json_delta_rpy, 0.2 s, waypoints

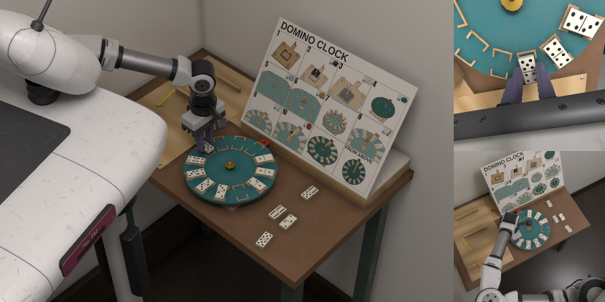R 675 0 56, 0 0 -100, -96 27 0, 21. Base. Camera -527 -735 1422, 62 35 -70, 47 -88 -2

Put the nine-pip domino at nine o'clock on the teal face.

{"arm": {"position": {"x": 0.0, "y": 0.0, "z": -4.0}, "grip": 0.00}, "base": {"forward": -0.2, "left": -0.1, "turn_left": 0.0}}
